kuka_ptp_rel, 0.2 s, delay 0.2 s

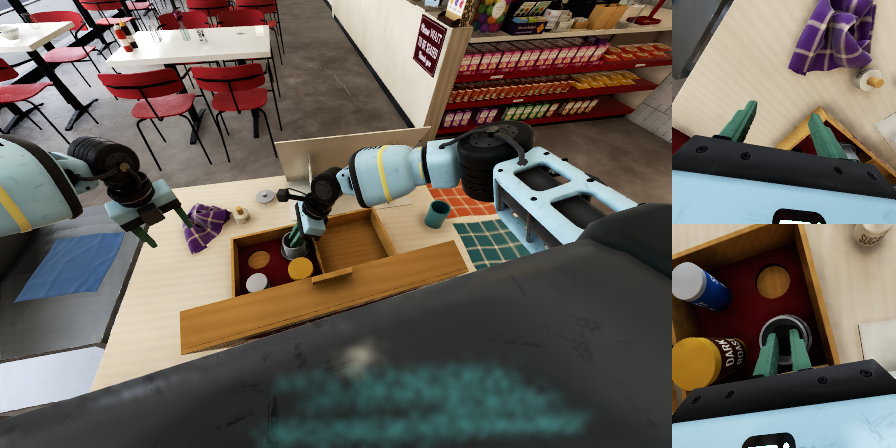R joints 92 22 -112 77 110 -39 -44, 507 -27 65, 2 51 -86, 100 -6 -1, 17. L joints 103 35 -109 77 -85 73 -114, 553 251 154, 1 0 -100, 43 -90 0, 73. Torso joints 503. Base. Head -17 52. Camera 105 -22 621, 59 -18 -78, -30 -96 0

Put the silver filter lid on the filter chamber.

R: PTP_REL {A1 1.02, A2 0.64, A3 0.22, A4 1.33, A5 -0.24, A6 -0.54, A7 0.96}
